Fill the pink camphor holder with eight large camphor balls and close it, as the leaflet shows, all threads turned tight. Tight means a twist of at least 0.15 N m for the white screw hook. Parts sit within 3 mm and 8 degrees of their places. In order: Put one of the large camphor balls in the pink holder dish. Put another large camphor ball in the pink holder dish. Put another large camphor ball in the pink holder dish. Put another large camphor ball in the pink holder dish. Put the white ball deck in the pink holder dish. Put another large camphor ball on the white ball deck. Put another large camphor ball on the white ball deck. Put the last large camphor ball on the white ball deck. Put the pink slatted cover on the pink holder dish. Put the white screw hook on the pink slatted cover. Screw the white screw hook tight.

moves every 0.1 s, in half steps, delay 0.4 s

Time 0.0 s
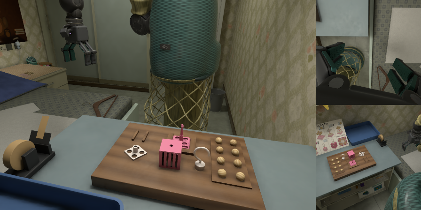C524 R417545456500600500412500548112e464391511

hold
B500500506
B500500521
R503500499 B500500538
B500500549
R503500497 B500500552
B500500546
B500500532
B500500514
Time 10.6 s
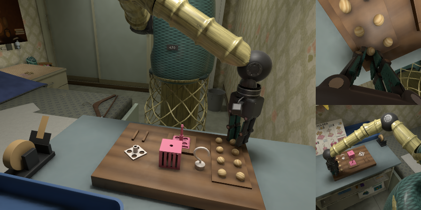C524 R566586383500600500446500584021e472472433

R458458500e456472510
R430452499e431470514
R413450495e419464520
R406452495e417464524
R404456496e419468527
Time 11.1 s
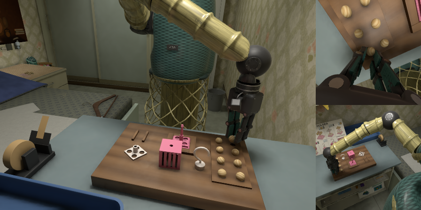C524 R563581383500600500446500584021e470470434

R401460497e417472530
R398470496e419478531
R400484495e424488529
R429522496e449510514
R460554499e477524498
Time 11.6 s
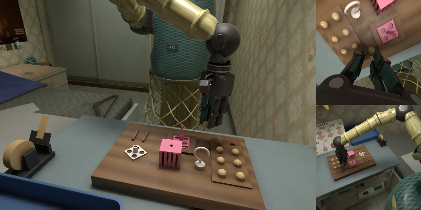C524 R539568382500600500446500584021e449460440

R485558499e495528490
R496542499
R500520500
hold
R502500501
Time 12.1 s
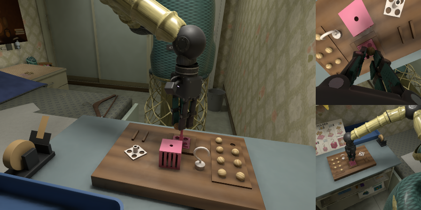C524 R519573381500600500446500584021e433460445

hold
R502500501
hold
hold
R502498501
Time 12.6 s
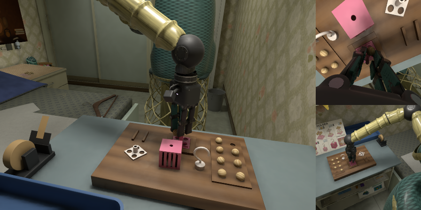C524 R519577381500600500446500584021e433463443

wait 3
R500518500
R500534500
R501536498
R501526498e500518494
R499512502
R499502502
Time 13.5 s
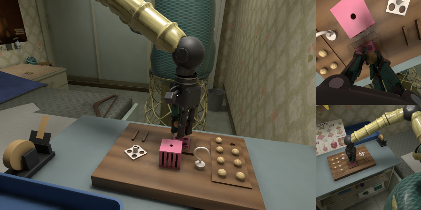C524 R519579381500600500446500584016e434463443

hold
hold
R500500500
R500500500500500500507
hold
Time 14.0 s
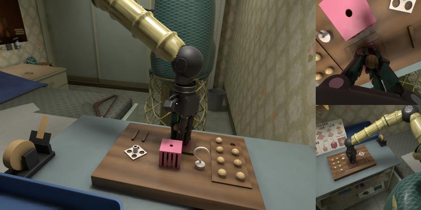C524 R519584381500600500447500584016e434467442

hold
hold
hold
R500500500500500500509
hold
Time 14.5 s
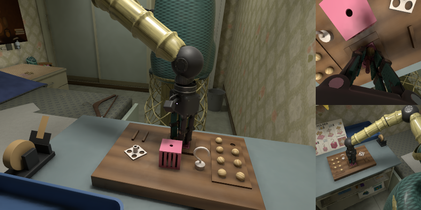C524 R519584381500600500446500584023e434467442

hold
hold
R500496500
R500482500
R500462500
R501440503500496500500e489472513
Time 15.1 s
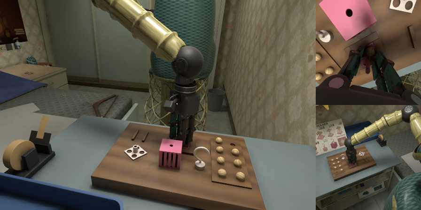C524 R519584381500600500446500584032e434467442

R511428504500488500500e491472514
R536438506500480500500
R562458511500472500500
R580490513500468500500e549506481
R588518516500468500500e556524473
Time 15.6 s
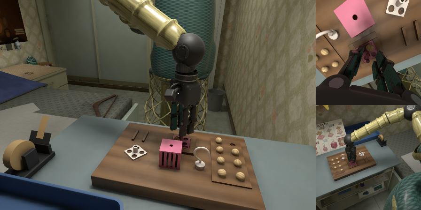C524 R520574381500600500444500583032e433463443

R585536517500468500500e561530472
R578540514500470500500e558534474
R566540512500474500500e550536477
R552538510501478498500
R533530507501484498500
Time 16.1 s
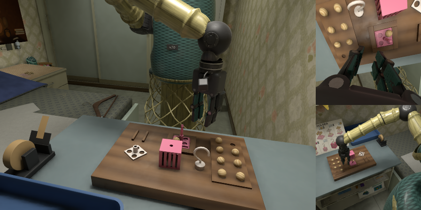C524 R539569384500600500424500565032e443461441

R518518504498490499500
R508510503
hold
hold
hold
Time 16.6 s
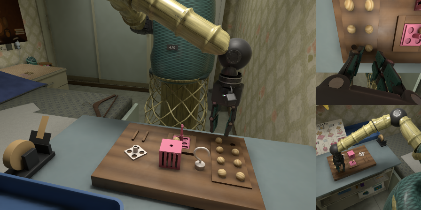C524 R553579387500600501412500547032e455469435

hold
R500514500
R498528499
R500530500e500522494
R503522499
R500512500
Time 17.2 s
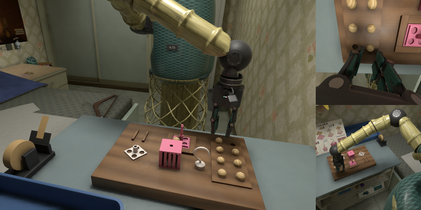C524 R553580387500600500411500547032e456470435

hold
hold
R500498500500500500484
hold
R502500501
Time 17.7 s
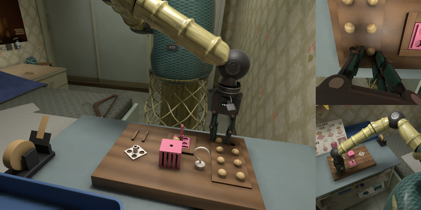C524 R553586387500600500412500547032e457474434

hold
R500498500
R494484500500496500500
R485470501500490500500
R458456504500480500500e452478515
R430448507500472500500e426474523
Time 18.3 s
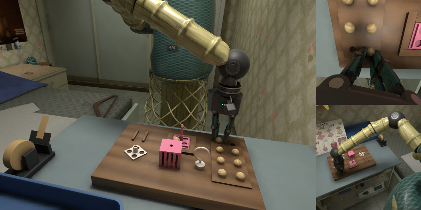C524 R553586387500600500412500547021e457474434

R411446507502466501500e411472530
R404450509502462501500e408478533
R402456508502460501500e406482537
R404468509502462501500e413488537
R423504507502472501500e434506526
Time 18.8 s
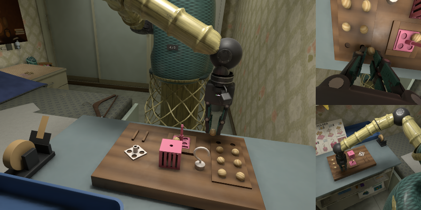C524 R544577388500600499406500534021e447468437

R449538506499480502500e461524510
R477548500499490502500
R494538500
R500520500
R502508501500500500500
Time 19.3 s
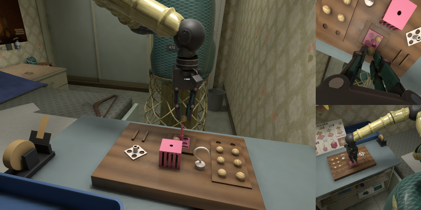C524 R520569390501600500400501501021e423465446

hold
R500500500
hold
hold
R503516499
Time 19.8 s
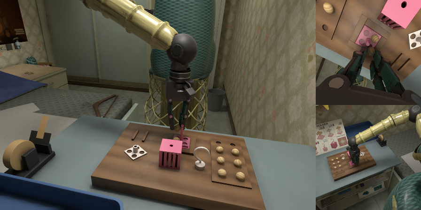C524 R516577390500600500400500496021e422469446

R503530497e505520491
R503532497e505522491
R501522498e502516494
R500512500e501510496
Re503500499
hold
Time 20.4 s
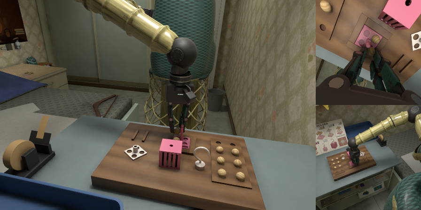C524 R517581390500600500400500496021e423472445

hold
R500500500500500500511
hold
hold
hold
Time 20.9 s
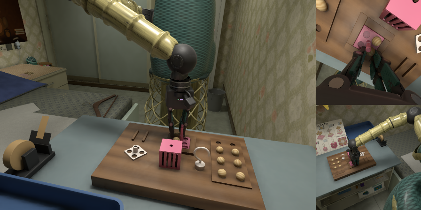C524 R517584390500600500400500496021e423473444

R502496501
R502482501
R500462500e495482507
R503438497500496500500e494474511
R511424487500490500500e503468510
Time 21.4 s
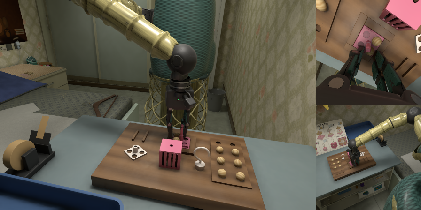C524 R517584390500600500400500496032e423473444

R528434463500486500500e528484493
R548454441502482501500e550502477
R560480426500480500500e569516467
R563498423500478500500e576530463
R561508422499478502500e581540463
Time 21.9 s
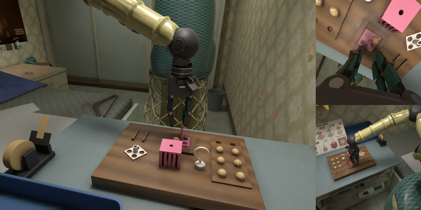C524 R518571388500600500400500493032e423467446

R561514422498480499500e582542465
R562522424498480499500e583546470
R561526424498478499500e588552472
R560530426497478501500e591556477
R560534426496480501500e596556481
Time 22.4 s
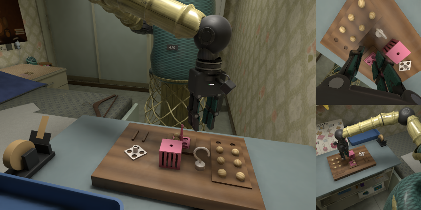C524 R533565369500600501404500474032e441473438

R552536436496482499500e585554487
R542538447496484499500e577550491
R528534463497488501500e556542498
R515526480497492501500e535528497
R505514491
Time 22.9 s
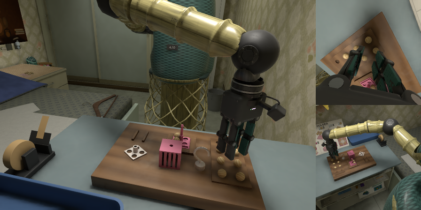C524 R549572348500600501411500455032e466488430

hold
R500500500
hold
R500502500
R500514500
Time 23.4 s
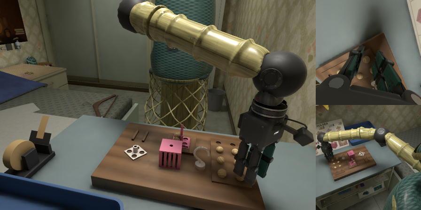C524 R556580340500600501415500447032e480498429

R502528501
R502530501
R502524501
R500512500
hold
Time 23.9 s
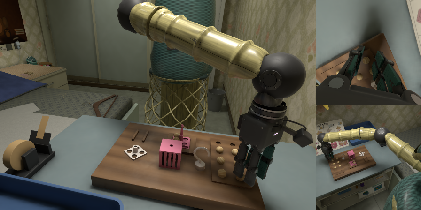C524 R556581340500600500415500447032e480498429

hold
hold
R501500503500500500485
hold
R500500500
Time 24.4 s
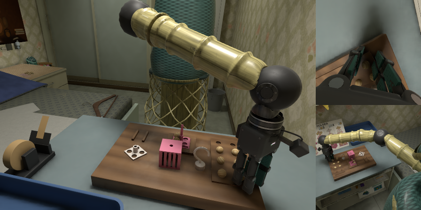C524 R556586339500600500415500447032e481501429

hold
R500492500500498500500
R499478502500496500500
R492458510500492500500e477476500
R481438523500484500500e453458502
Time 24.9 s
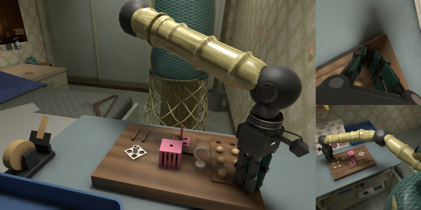C524 R556587340500600500415500447021e481501429

R463434538500478500500e428446505
R451446555503474499500
R442462569503474499500
R436476575503474499500e393460520
R435490577502472501500e399474522
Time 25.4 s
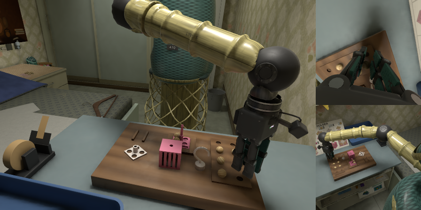C524 R554576343500600499421499439020e475495429

R436504575502474501500e407480525
R439518570502476501500e417488524
R449530561504476499500e431502520
R464536542504480499500e456512512
R479534522502488501500e477516505
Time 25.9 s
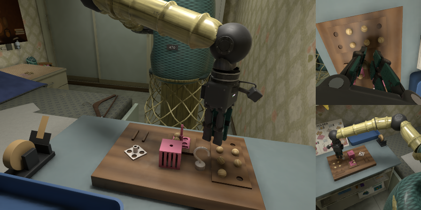C524 R537569362500600499439499421020e448482434

R492524510502494501500e491512501
Re498506499
hold
hold
hold
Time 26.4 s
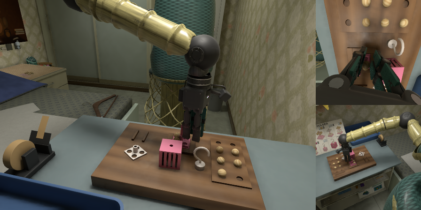C524 R527577374500600500453500412020e432482438

R501516503
R501532503
R501534503
R499524502e499516497
R499512502e498510499
R500504500e500502500
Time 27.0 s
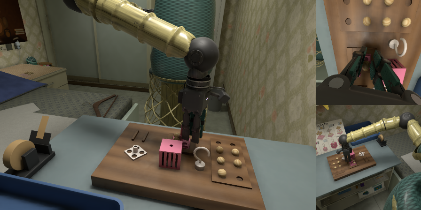C524 R527579374500600501453501412020e432483438

Re500502500
hold
hold
R500500500498500499511
hold
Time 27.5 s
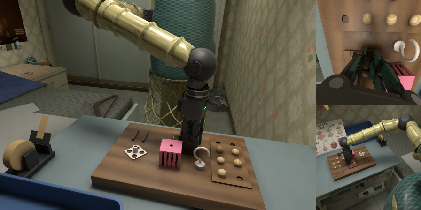C524 R527584374500600501453501412020e433486437

hold
hold
R502498501
R503486499500496500500
R509474499500492500500
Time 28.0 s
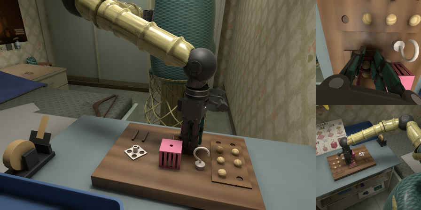C524 R527584374500600500453500412032e432486437

R534470495500484500500e526492492
R560474491500476500500e548502483
R581484488500470500500e567506479
R587494486499468502500e576514478
R587498486499466502500e579520479
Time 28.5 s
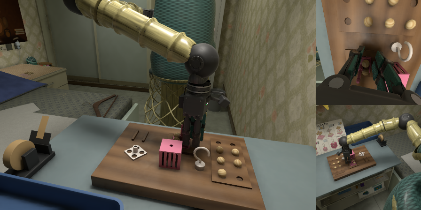C524 R528580374500600500457500410032e433484438

R586502485500466500500e578518483
R579508487500470500500e570522487
R567510490498476499500
R544510494498482499500
R527510497498488499500
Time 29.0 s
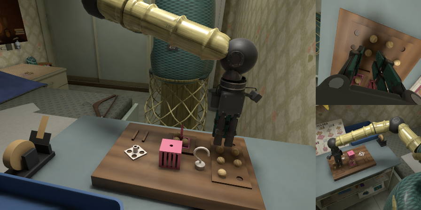C524 R551577370499600500486500401032e451487432

hold
hold
hold
hold
R502516501
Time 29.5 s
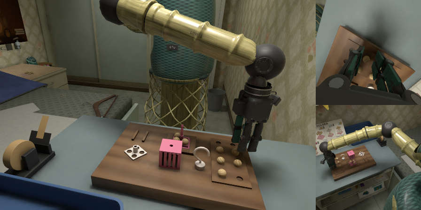C524 R564580368499600500504500400032e466491430

R502530501
R501530503e501522498
R499520502
R500512500
hold
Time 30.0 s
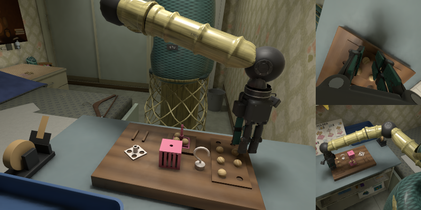C524 R564583368500600500504500400032e466492430

R500500500
hold
hold
hold
R500500500500500500485
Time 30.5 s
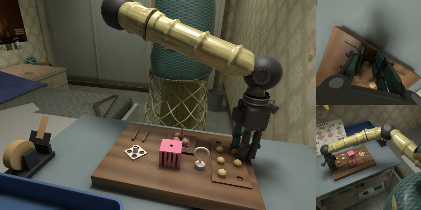C524 R565587368500600500504500400032e467495429

hold
hold
hold
R500492500500498500500
R497480501500496500500
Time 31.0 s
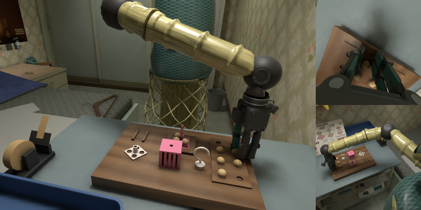C524 R564587368500600500504500400022e466495429

R481468510500490500500
R456464523500480500500e444476508
R433468534501472498500e419478512
R420476540503468499500e409480517
R417482543502466501500e410478521
R415488544502464501500e409484525
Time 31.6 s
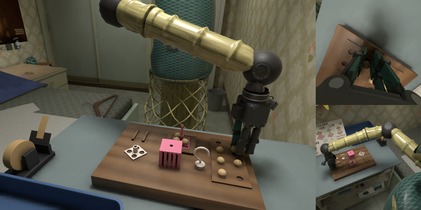C524 R563583369500600500508500400020e464492430

R420494542502466501500e417490526
R429498534502472501500e430492524
R446504526502480501500e449498518
R469506517502486501500e466506512
R483508511502492501500e485504505
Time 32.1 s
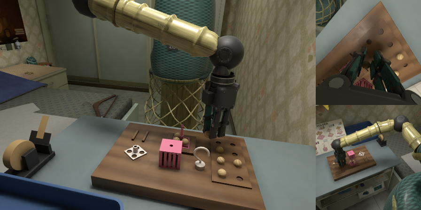C524 R542577380500600499538499407020e439486435

Re495500502
hold
hold
hold
R498516499
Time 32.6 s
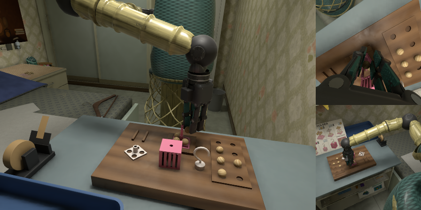C524 R529577386500600500553500415020e427486440

R498532499
R498532499
R498524499e499518497
R500512500
hold
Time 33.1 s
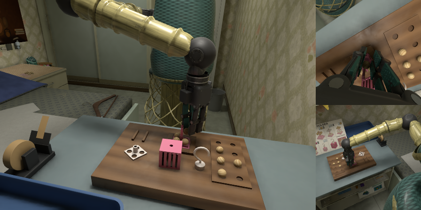C524 R528580386500600501553500415020e427486440

hold
R500500500500498500511
hold
hold
hold
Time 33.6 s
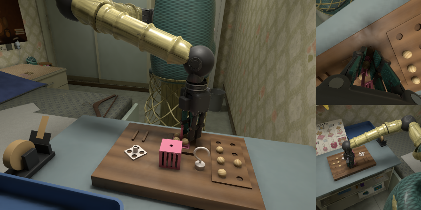C524 R528584386500600500553500415020e427490439

R502496501
R502482501
R500462500
R491438497500504500500e488468511
R477426492500508500500e480462516
R450440480500510500500e465470522
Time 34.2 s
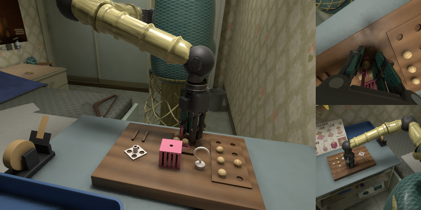C524 R528584386500600500554500416032e427489439

R424466469500514500500e451486525
R409490464500516500500e446502526
R405506463500516500500e448504526
R409518464500516500500e456510523
R413524463499516502500e462518518
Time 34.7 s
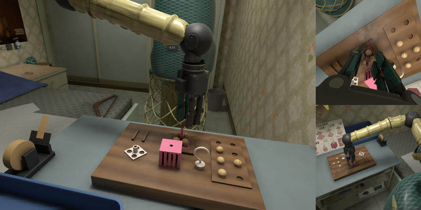C524 R523569384500600500550500413032e422481443

R424538469499514502500e468528514
R438544476500512500500
R465540486500508500500
R484528492499506502500
R496516499
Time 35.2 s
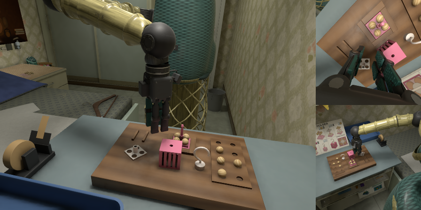C524 R498571374500600500536500407032e409483449

hold
hold
hold
R503514499
R501528498
